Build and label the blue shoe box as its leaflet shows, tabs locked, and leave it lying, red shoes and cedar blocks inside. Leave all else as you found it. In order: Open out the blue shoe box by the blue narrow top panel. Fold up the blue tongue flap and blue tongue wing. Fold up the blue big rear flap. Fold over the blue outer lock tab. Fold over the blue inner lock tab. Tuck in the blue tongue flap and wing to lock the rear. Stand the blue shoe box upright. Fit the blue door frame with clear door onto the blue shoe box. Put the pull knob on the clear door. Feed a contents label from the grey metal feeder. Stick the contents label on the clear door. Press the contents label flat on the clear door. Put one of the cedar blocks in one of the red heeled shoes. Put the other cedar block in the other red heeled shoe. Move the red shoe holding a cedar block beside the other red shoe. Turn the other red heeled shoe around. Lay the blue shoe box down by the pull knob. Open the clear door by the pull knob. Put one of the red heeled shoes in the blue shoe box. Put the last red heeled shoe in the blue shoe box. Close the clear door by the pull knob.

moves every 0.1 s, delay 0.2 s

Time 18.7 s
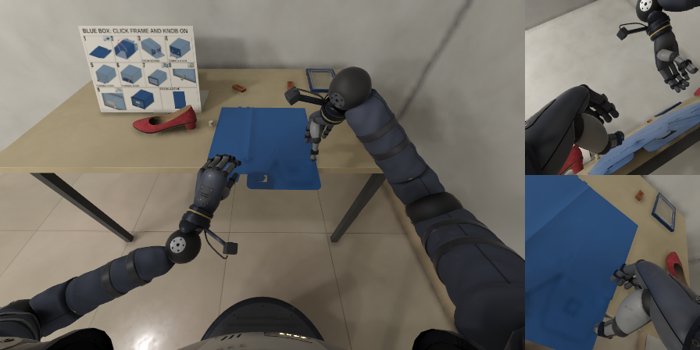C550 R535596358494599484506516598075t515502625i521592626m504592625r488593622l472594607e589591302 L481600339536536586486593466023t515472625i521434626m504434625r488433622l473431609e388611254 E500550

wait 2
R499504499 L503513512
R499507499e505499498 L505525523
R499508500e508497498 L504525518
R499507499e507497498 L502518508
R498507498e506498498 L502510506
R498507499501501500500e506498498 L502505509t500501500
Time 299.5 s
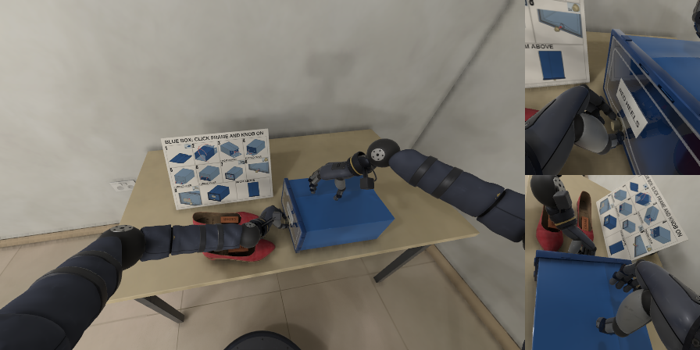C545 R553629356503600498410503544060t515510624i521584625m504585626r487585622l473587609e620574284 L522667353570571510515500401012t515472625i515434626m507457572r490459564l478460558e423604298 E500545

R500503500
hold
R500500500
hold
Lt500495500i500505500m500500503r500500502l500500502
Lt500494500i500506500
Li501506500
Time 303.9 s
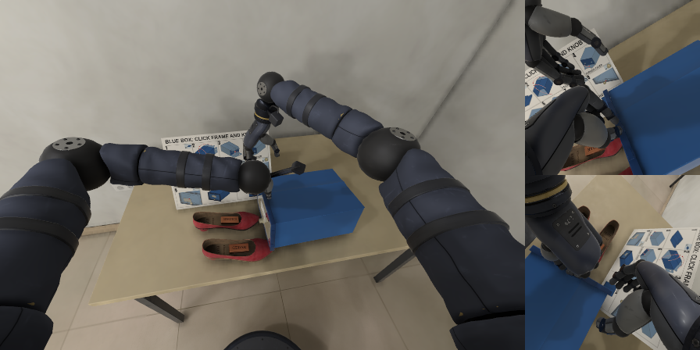C545 R503604374542591506410542486059t515510624i521584625m504584626r487585622l473587609e555555318 L505620350519598503515500401000t515462625i516445626m506457573r490460566l479461560e420557315 E500545

Lt501489496i502511496m500500497r500500497l501500497
Lt501491497i502509497l501500497
Lt501495499i501504499m500500497r500500497l501500497
R501503500 Lm500500497r500500497l500500497
R500520500 Lt500496499m500500497r500499498l500499498
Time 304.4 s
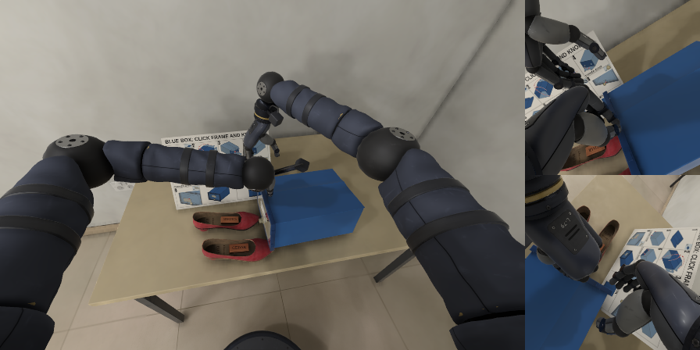C545 R503604374542591506410542486059t515510624i521584625m504584626r487585622l473587609e555555318 L506619351519598503515500401000t515459624i517449626m506456571r490460564l479461558e422557315 E500545

R501536500
R510536501 Lr500499499
R518526502 L501500500
R514513502
hold
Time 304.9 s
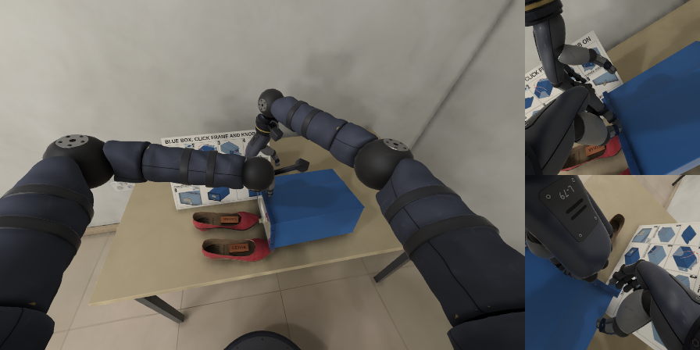C545 R505616374542591506411542486059t515510624i521584625m504584626r487585622l473587609e557562318 L506619351519598503515500401000t515459624i517448626m506456568r490459561l479460555e422557315 E500545

hold
Lt500496498
R499500500
Li500503498
L501500500
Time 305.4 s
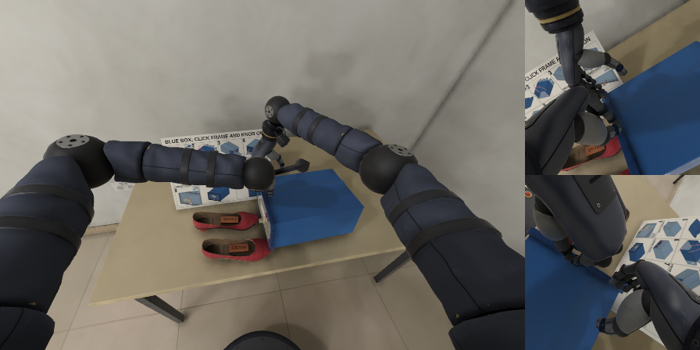C545 R508619374542591506410542486059t515510624i521584625m504584626r487585622l473587609e559564318 L506619351519598503515500401000t515460624i517448626m506456568r490459560l479460555e422557315 E500545

L501500500t501496499
Lt501496499i501500500m500500501r500500501
Lm500500502l500500501
Lt500496499m500500502r500500502l500500502
Lm500500502
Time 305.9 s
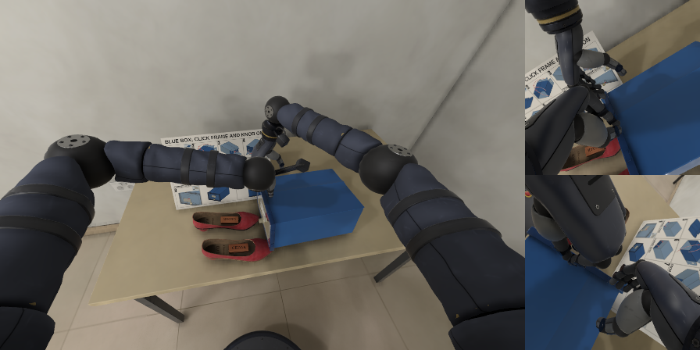C545 R508619374542591506410542486059t515510624i521584625m504584626r487585622l473587609e559564318 L506619351519598503515500401000t515461624i518450625m506457568r490459561l479460555e422557315 E500545

Lr500500502
Lm500500501
hold
Lm500500501l500501501
hold
Li500499500
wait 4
Lt500497499
hold
hold
hold
Lt500496498
hold
hold
Lt500495498i500500499m500500499r500500499l501499499
R500499500 L499499500m500500498r500500498
R504484502 L484499495501500499500t500502500i499493501m500500499r500500499
R510467504 L465499490501500497500t500518501i498476503m500500502r500500502l500500501
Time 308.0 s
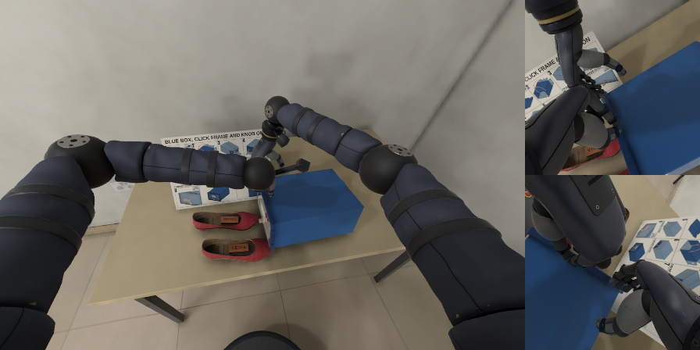C545 R508619374542591506410542486059t515510624i521584625m504584626r487585622l473587609e559564318 L506619351519598503515500401000t514461624i518451625m506457571r490459563l479460557e422557315 E500545

R522473498500505504500e530489499 L464506494502499491500t500531501i498466503m500500504l500501502
R534493489499512508500e555502493 L475515502503498485500t500528500i498468500l500501503
R544506485499515510500 L486523507503497483500i499479497r500500502
R547509484500515511500 L493527509503497483500t500506499i499489497e477527482
R544508484500515511500 L499535508502498488500t500501500i499496498e490528488
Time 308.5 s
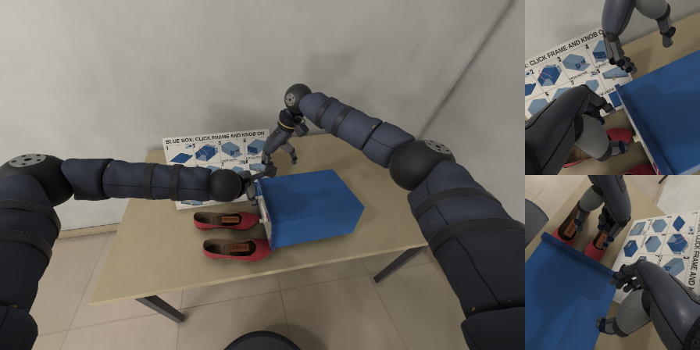C545 R520611372535594502406535496059t515510624i521584625m504584626r487585622l473587609e573560317 L493623350534594507518501402038t514491625i516419628m506457574r490459565l479461559e406561308 E500545

R541507483500514510500 L504543505501499493500i500500499e505531495
R541507483501514510500 L505532502
R543508483502515510500 L503513501i500501500
R544508483503515510500 Lt501499500
R542508483503514510500 Li500501500
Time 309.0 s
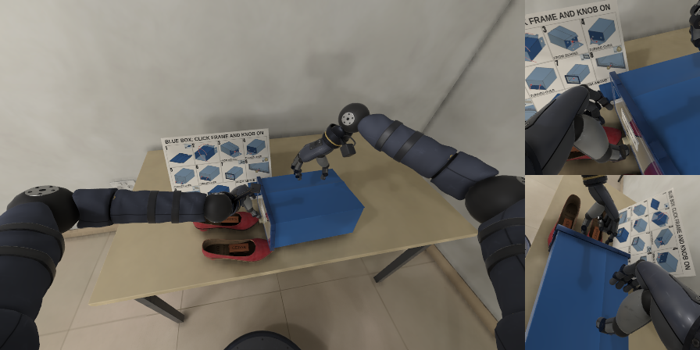C545 R543615363515599497404516524059t515510624i521584625m504584626r487585622l473587609e604568301 L494640353549587510520500402043t514493624i515413625m506457574r490459566l479461560e401576302 E500545

R527505488502509506500 Li500501500
R509501496500504502500 Lt500499500i500501500
R499500501 L499500500500500499500
hold
R500500500
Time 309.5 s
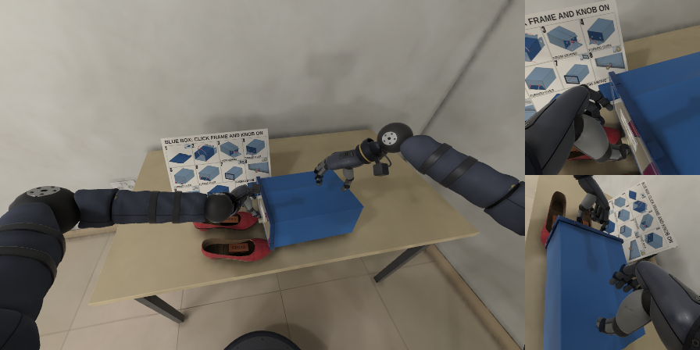C545 R556618357503600498409503541059t515510624i521584625m504584626r487585622l473587609e620571285 L494640353548587510520500402042t515492624i515414625m506457574r490459566l479461560e401576303 E500545

hold
hold
R501499499
hold
L500499500
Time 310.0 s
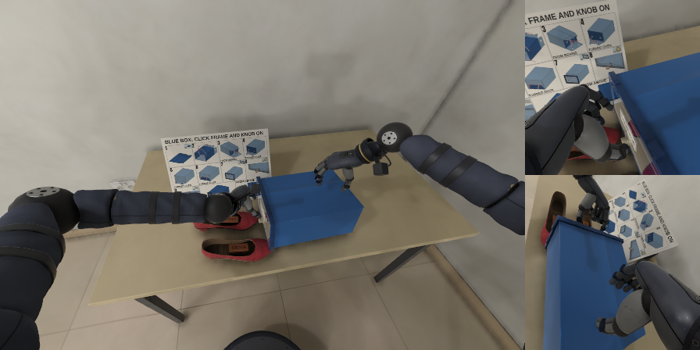C545 R556618357503600498409504541059t515510624i521584625m504584626r487585622l473587609e620571285 L494640353549587510520500402042t515492624i515415625m506457574r490459566l479461560e400576302 E500545

hold
hold
L507499502
L514499505
L516500504
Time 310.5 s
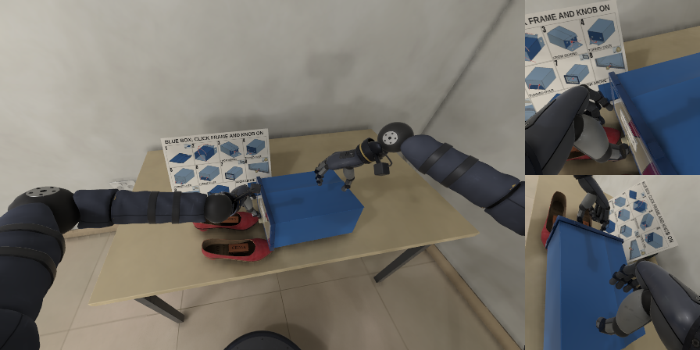C545 R557618357503600498409504541059t515510624i521584625m504584626r487585622l473587609e621571284 L494640353549587510520500402042t515492624i515415625m506457574r490459566l479461560e401576302 E500545

L514501501
R500500500 L514501499
L513501499e513501506
L513502500e513500506
L514502500
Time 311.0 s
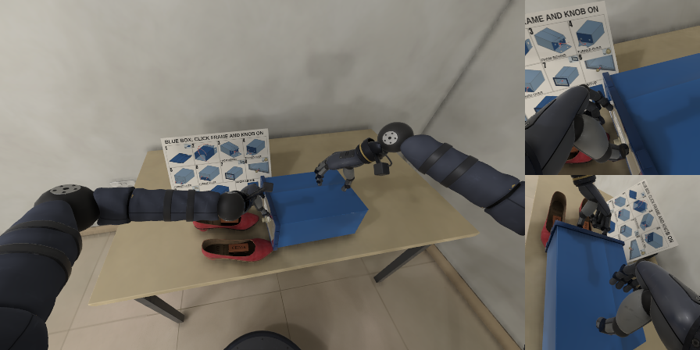C545 R557618357503600498409504541059t515510624i521584625m504584626r487585622l473587609e621571284 L502640354549587510520500402041t515492624i515415625m506457574r490459566l479461560e407578305 E500545

L514502499
L514501499
L516501499
L518502500
L520502501e519502506
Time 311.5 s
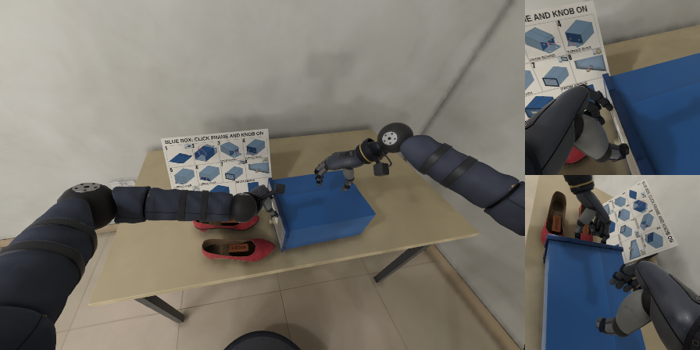C545 R557618357503600498409504541059t515510624i521584625m504584626r487585622l473587609e621571284 L510641354549587510520500402042t514492624i515414625m506457574r490459566l479461560e414580308 E500545

L520501501e519501506
L520500501t501500500e519502505
L520501501e519503504
Re501496500 L520501501e518503503
L519501500500501500500e518502503
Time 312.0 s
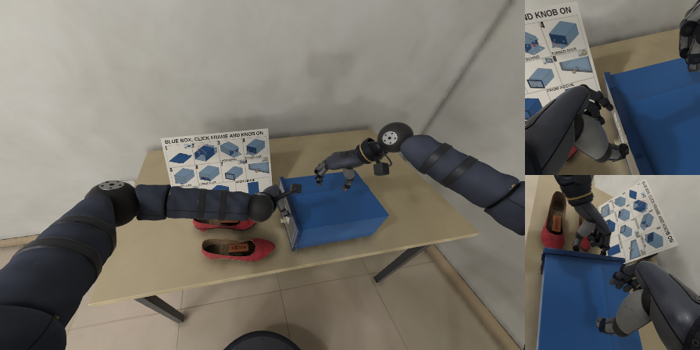C545 R556618357503600498409504541059t515510624i521584625m504584626r487585622l473587609e621571284 L521642354549587510520500402041t514492624i515414625m506457574r490459566l479461560e424581311 E500545

L512500500t502500500
L502500500
L489499498
L481499496t500500501
L485499497t499500500
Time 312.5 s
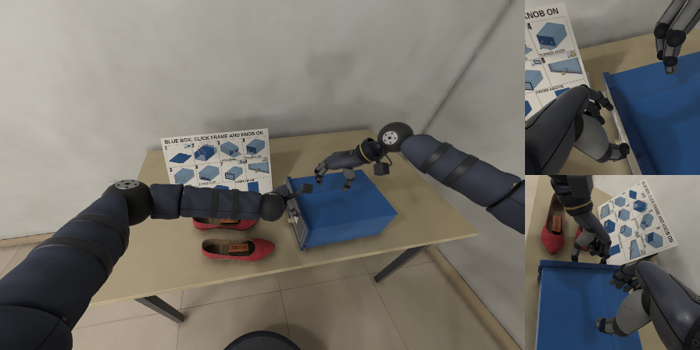C545 R556618357503600498409504541059t515510624i521584625m504584626r487585622l473587609e621570284 L526642354549587510519500402041t516492624i515414625m506457574r490459566l479461560e430582312 E500545

hold
hold
hold
hold
hold
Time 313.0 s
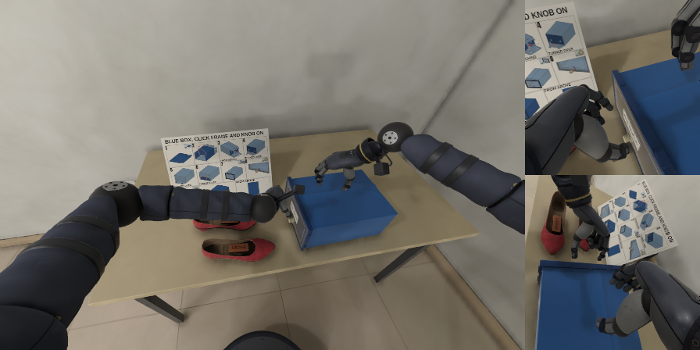C545 R556618357503600498409504541059t515510624i521584625m504584626r487585622l473587609e621570284 L522642353549587510519500402041t515492624i515414625m506457574r490459566l479461560e425582311 E500545

L499500500
L498501501
hold
hold
hold
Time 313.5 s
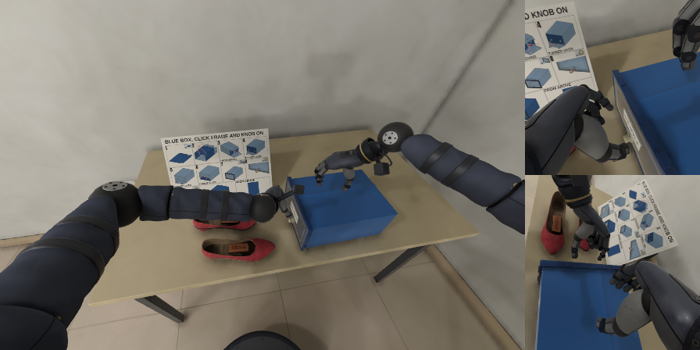C545 R557618357503600498409504541059t515510624i521584625m504584626r487585622l473587609e621570284 L521642354549587510519500402041t515492624i515414625m506457574r490459566l479461560e425582311 E500545

R501512500 L499511500502500493500t500492500i500508500
R502524501 L497522500503500486500t500488500i500512500e486525485
R502529502 L496528499503500484500t500489500i500512500e485530481
R501527502 L498529499503500485500t500491500i500505500e490532479
R501522500 L500531499502500490500t500498500i500505500e499529482
R501514500 L503528500t500498500i500503500e506521488
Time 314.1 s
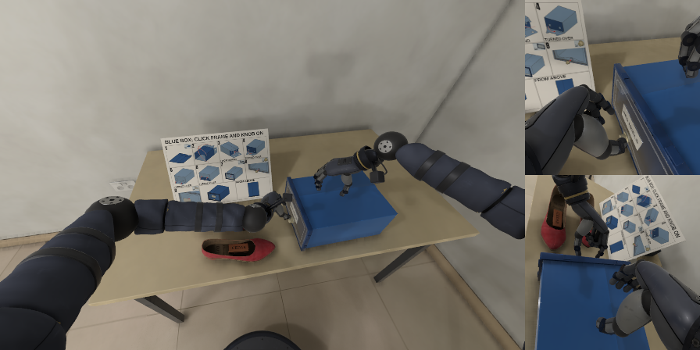C545 R557626358503600498409504541059t515510624i521584625m504584626r487585622l473587609e620573284 L521650354562577512519500402026t515482624i515425626m506457574r490459566l479461560e421591306 E500545

R500507499 L504517500i500504499e506512494
R500502500 Lt500493499i500508499m500500498r500500498l500500498e502504498
Lt500499500i500502500m500500501r499500500l500500499
Li500498500m500500501r500500501l501500500
L499500500500500499500l500500501
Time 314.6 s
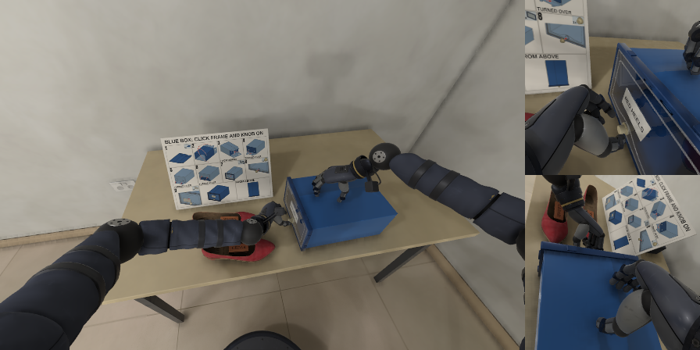C545 R557633358503600498409504541059t515510624i521584625m504584626r487585622l473587609e619576284 L522661354569571513519500402017t515477624i515432625m506457573r490459565l479461559e422600300 E500545

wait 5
R499500500
hold
hold
hold
R500502501 L507509502
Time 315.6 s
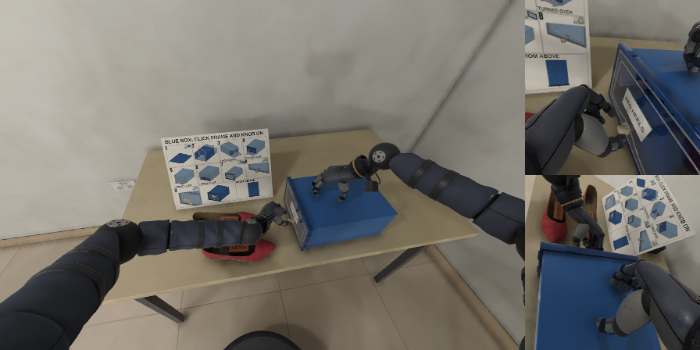C545 R557633358503600498409504541059t515510624i521584625m504584626r487585622l473587609e619576284 L522661354570571513519500402019t515477624i515430625m506457574r490459566l478461560e421601300 E500545

R500505501 L513517504
R501507501 L512515503
R501506501 L508508502e511503501
R500503500 L503503500
hold
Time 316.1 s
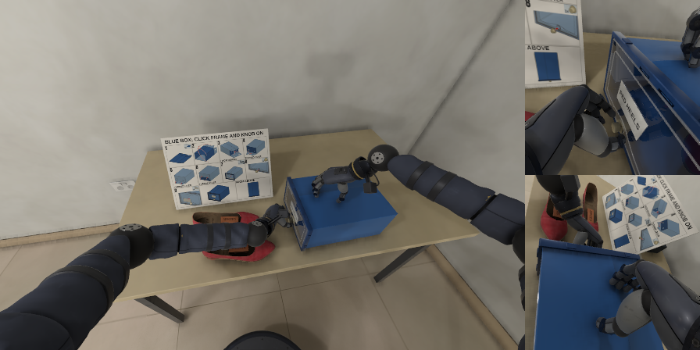C545 R557635358503600498409504541059t515510624i521584625m504584625r487585622l473587609e619577284 L526666355570571513519500402019t515477624i515430625m506457574r490459566l478461560e427604299 E500545

L501501500
Rm499501500 Li499500501
Lt500495500i499502501
Ri501501500 Li500504500
Lt500495500i500507500
Rm500501500 Lt501495500i501507500
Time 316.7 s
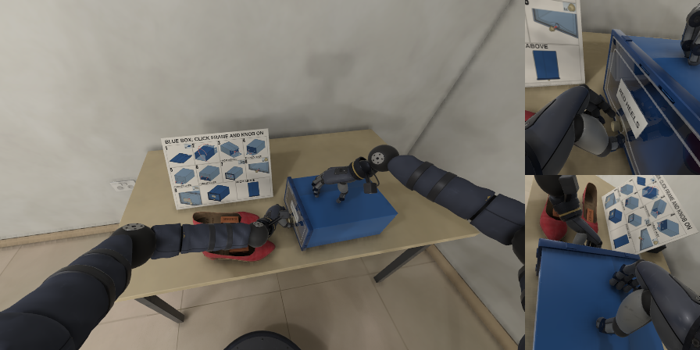C545 R558635359503600499409503541059t515510624i521584625m504584625r487585622l473587609e619577285 L527667355570571514519500402018t514476624i515430626m506457574r490459566l478461560e428604299 E500545

Ri500502500 Li501507500
Lt500496500i501508499
L501499500500500500500t500496500i501508499
Lt500501500i501507500
Li501506500
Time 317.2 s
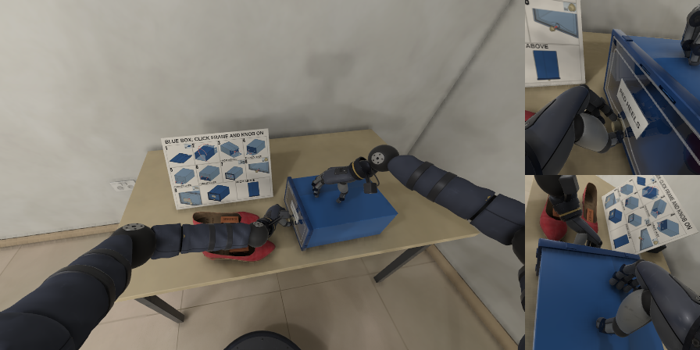C545 R558635359503600498409503541060t515510624i521584625m504585625r487585622l473587609e619577284 L527667355569571514519500402007t515469625i515439626m506457574r490459566l478461560e428604299 E500545

Rm501500500 Lt501492498i501506498m500500499r500500499
Lt501485496i502512495m500500497r500500497l501500498
Lt502480494i503517492
Lt502482494m500500497r500500497l501499497
L501500500i503517493m500500497r500500497
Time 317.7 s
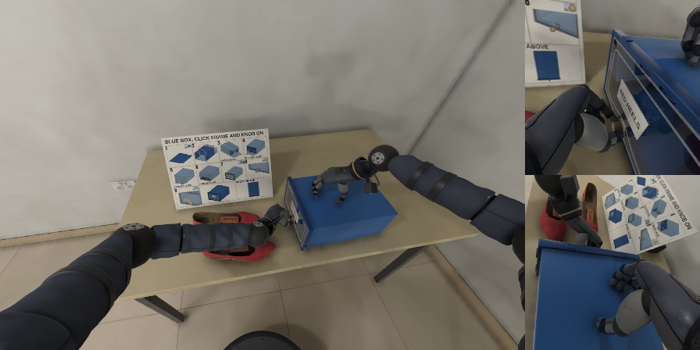C545 R558635358503600498409503541060t515510624i521584625m504585625r487585622l473587609e619577284 L527667355569571514520500402004t515468624i516442626m506456572r490459564l479461559e428604299 E500545

Lm500500497l501500497
Ri501502501 Lm500500497r500500497l500500498
hold
Lm500500497r500500497l500500498
Ri500503500 L499500500500500501500
L497499499i503517494m500500497r499499498l500499498
L495499499500500501500t501485496i502514495m500500497r499499498
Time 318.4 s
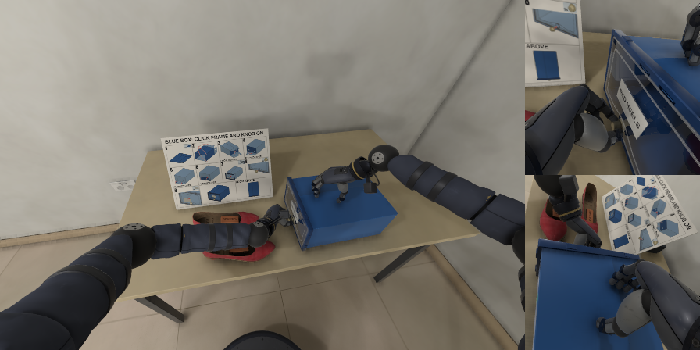C545 R558635359503600499409503541060t515510624i522584626m504585625r487585622l473587609e619577284 L527667355569571514519500402003t515467624i516442625m506456567r491460559l479460554e428604299 E500545

L493498499499500502500t501491498i502510497l500499499
L492498499499500502500t500493498i501508497m500499498r500499499l500499499
L492498499500500502500i501509497m500499499r500498499
Ri500502499 L495498499m500499500
Lr500499500
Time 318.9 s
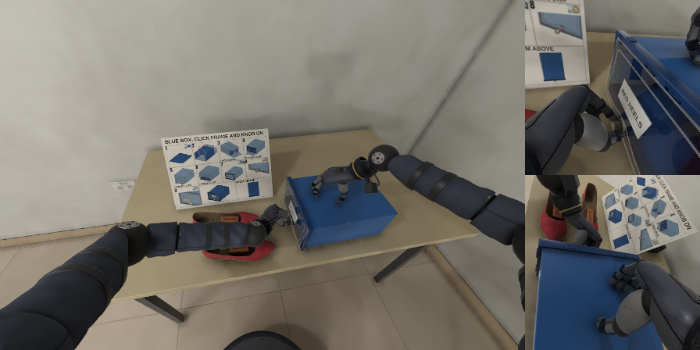C545 R558635358503600498409503541060t515510624i521585626m504585625r487585622l473587609e619577284 L523666355567573513520500402005t515468624i516441626m506455563r490458557l478459552e426603300 E500545

hold
Rm499500500
Ri499501500
Ri499500500
R500501499 L497498499500500501500
R500499499i500500501 L492496498499500503500i501508498m500501501r500500501l500500501
R500491499i500499501m500500501 L487494497499500504500i501509497e490488505
R500480499 L484491496499501505500t501491498e487485506
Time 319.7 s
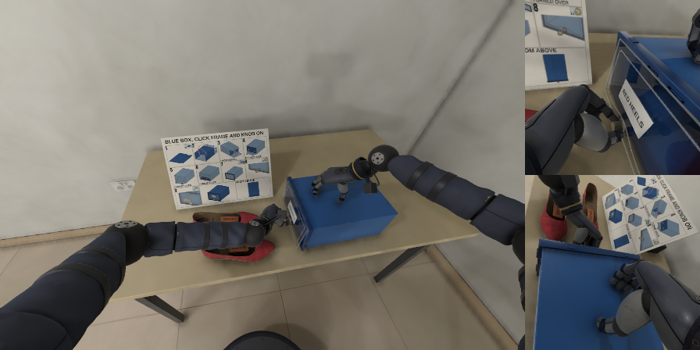C545 R558635358503600498409503540060t515510624i521585625m504584625r487585622l473587609e619577284 L522666354566574514520500402005t515468624i516441626m506455563r490457556l478459551e424602300 E500545

R492471502500497498500 L481487496499501506500t501490498i502510497m500499500r500500499l501500499e485483506
R479466506500493495500 L479483495498500507500t500489497i502511497m500499499e484481506
R468464509499490493500 L479478496498500508500t500488496i502512496l500500499e484477507
R465464510499489492500 L480474496498500509500t500488496e486473509
R464467511499488492500 L482471497498500510500e489470510
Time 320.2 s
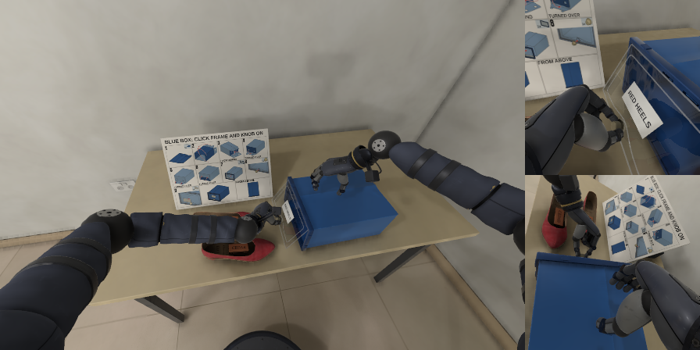C545 R553624359506600499407506536060t515510624i521585626m504584626r487585622l473587609e617572288 L513660352558581512520500402004t515467625i516441626m506455564r490457557l478459551e417594303 E500545

R461473511499487492500 L487468497498501510500e493470510
R459481511499486491500 L492466498498501510500e498470510
R458488512499486490500 L495465499498500510500e503470511
R457493512500486491500 L500465500498500509500e508472511
R457495512500486491500 L505466501498500509500e513475511
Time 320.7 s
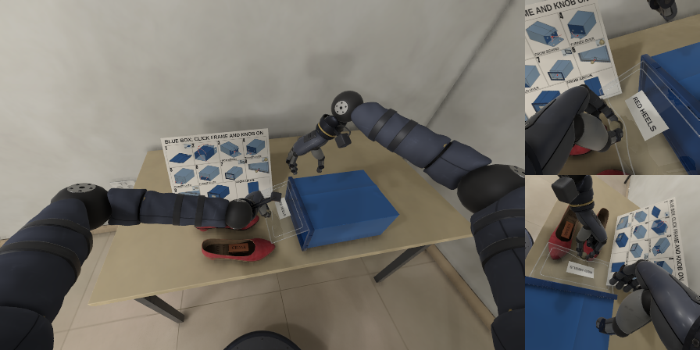C545 R534608365522597500403522513060t515510624i521585626m504584626r487585622l473587609e597564306 L504644350542590509519500402004t515467624i516441626m506455563r490457556l478459551e412578308 E500545

R458495512499486490500 L509468502498500509500e516476511
R458496511499486490500 L510472502498500508500e519478510
R467496508500489493500 L511476502498500507500e518482508
R484498504 L512480502499500506500e519485507
L511485502500500505500e516489505
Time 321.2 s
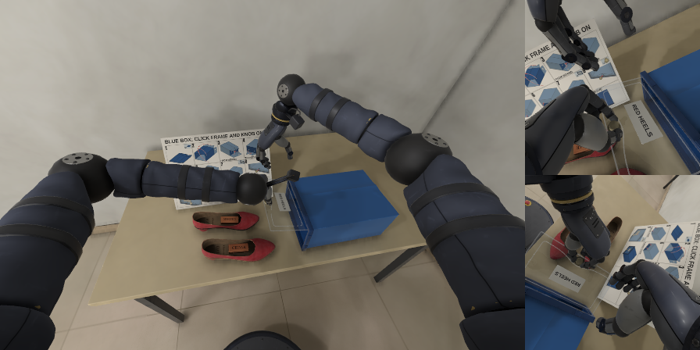C545 R511604372539592506409540486060t515510624i521585626m504584626r487585622l473587609e565557318 L506627351526596505519500402004t514467624i516441626m506455563r490457556l478459551e419564314 E500545

L510489501500500504500e511493503
L507493501e507495502
Le503498501
R498507500
R498521500 Lt502493498i501509497
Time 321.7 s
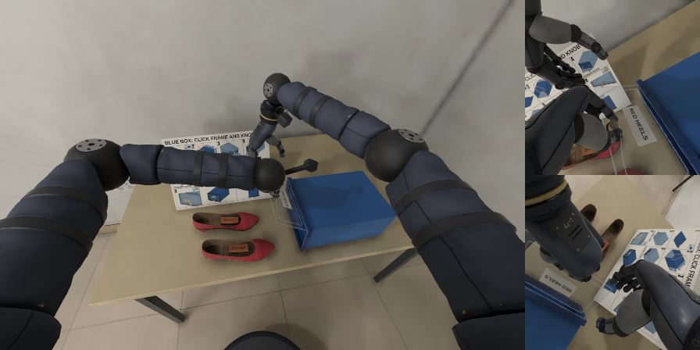C545 R507605374541591508411542483060t515510624i521585626m504584626r487585622l473587609e558556318 L510620352518598504519501402003t514466624i516442626m506455563r490457556l478459551e426559316 E500545

R499531499 Lt502496499i501506498m500500501
R501532499 Lm500501502r500500502l501500501
R503527501 Lm500501503r500501502l501501502
R507519502 Li501505499r500501502
R509509501
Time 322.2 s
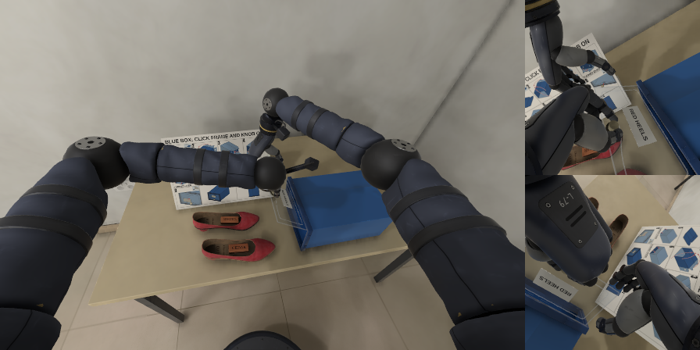C545 R507616373541591508411542483060t515510624i521585626m504584626r487585622l473587609e559562318 L511619352518598504519501402004t515467624i516442626m507455564r490457557l478459551e427559316 E500545

R510500501
R508496501
R505496501
R502497501
R501498500
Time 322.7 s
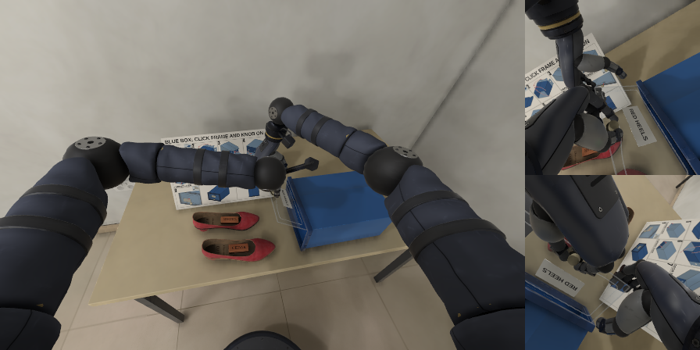C545 R511620374541591508411542483060t515510624i521585626m504584626r487585622l473587609e561564317 L511619352518598504519501402004t515467624i516441626m507456566r490458559l479460553e427559316 E500545

Ri501498499m500500499
Lt500493499i500507498
Lt501492498i501508497
R500499500i500498500 Lt500496499i500504499
Lt500500499i501500500
Lt500502500i500498500
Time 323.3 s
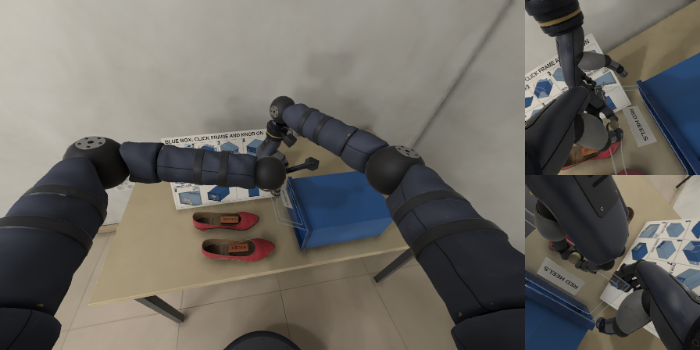C545 R512620374541591508411542483060t515510624i521585625m504584625r487585622l473587609e562564317 L511619352518598504519501402003t515467624i516442626m507456566r490458559l479460553e427558316 E500545

Lt500503500i500497500
Ri500498501 Lt500504500i500496500
Lt499509500i499490500m500500502r500500502l500500502
Lt499512500i499487499m500499503r500500503
Lt499511500i499488499m500499504r500500504
Ri499497500 Lt499508500i499491499m500499503l500500502
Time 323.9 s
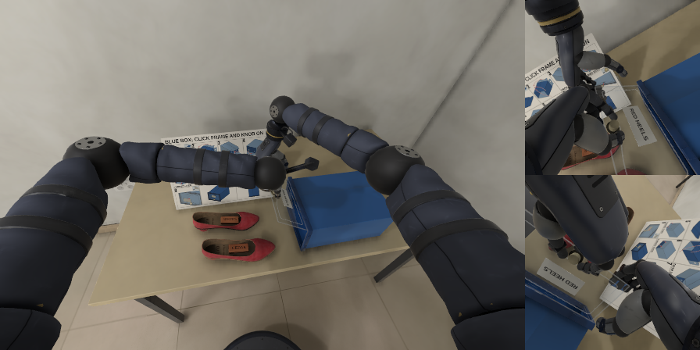C545 R512619374541591508411542483060t515510624i521585626m504584625r487585622l473587609e562564317 L511619352518598504519501402013t516474624i516435625m507456567r490458560l478460554e427559316 E500545

Lt499501500i499497500m500501505r500501505l501501505
Lt500493500i500502501r500501503l501501504
Lt500487499i500508500m500501500r500501500l501500500
Lt501485498i501512499m500500497r500500497
L500501499499500500500i501510498l500500497
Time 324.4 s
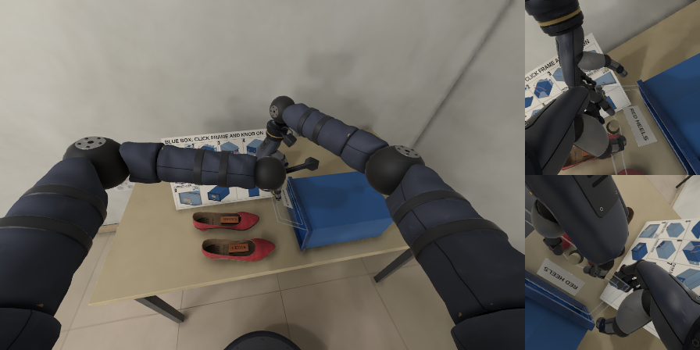C545 R512619374541591508411542483060t515510624i520584626m504584625r487585622l473587609e562564317 L511619352518598504519501402021t515478624i515427625m507456574r490459566l479461559e427559316 E500545

Ri501498500 Lt500496499i500506499m500500497r500500497
L500500500t499498500i499501500m500500497r500500497l500500498
L498492499t499502501i499497501m500500497l500500498
L493479495t499501501i499498501m500500497r499499498l500499498
L487473484t499506501i499494501m500500499l500499499
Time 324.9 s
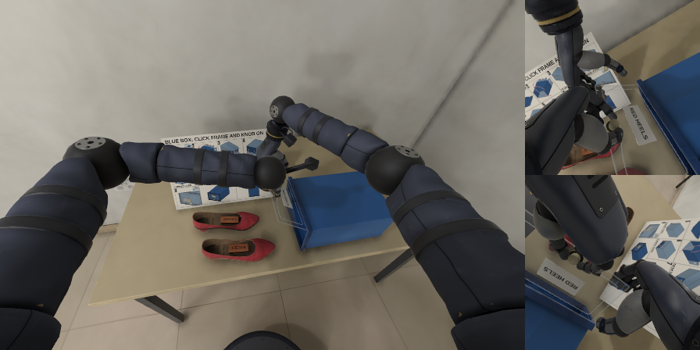C545 R512619374541591508411542483059t515510624i521584626m504584625r487585622l473587609e562564317 L511619351518598503519500402005t516467623i516438624m507456568r491460561l479460555e427559316 E500545

Ri500501500e500501500 L481476468t499509501i499494501m500500504r500500503l500501503e480484495
Ri500502500e501497500 L483485468l500501503
L491494484i500498500
L499499497m499500502r500500502l500500502
Lm499500502r500500502
